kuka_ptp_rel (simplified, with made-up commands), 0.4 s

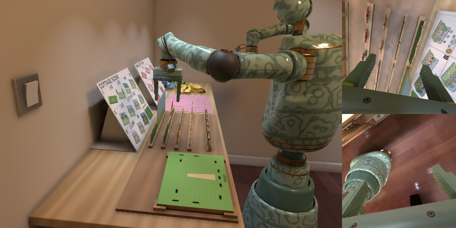R joints 31 121 -19 138 -92 89 -173, 283 -384 231, -1 0 -100, 0 -100 0, 110. L joints 99 53 -83 91 133 -121 6, 523 317 198, 0 -1 -100, 96 28 0, 77. Torso joints 317. Base. Camera 143 1210 461, 35 -88 -32, -92 -39 3

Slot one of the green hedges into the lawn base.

L: PTP_REL {A1 -8.92, A2 0.39, A3 1.27, A4 0.10, A5 -9.74, A6 8.34, A7 -5.32}
L: GRIP(17.2)
